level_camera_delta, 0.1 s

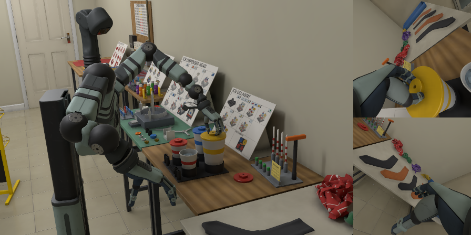R -85 489 855, 0 100 0, 99 0 13, 81, tips 13 -10 103, 18 89 104, 3 90 105, -11 90 102. L 134 622 1671, 3 100 1, -73 2 68, 31, tips 13 -18 104, 18 -61 105, 3 -62 105, -10 -57 102. Base. Camera 813, -2 31 95, 100 5 0

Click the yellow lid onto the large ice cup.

R502500501500500500500 L499505502500500501485t503470490i499517496m500510497r500500500 B500500500
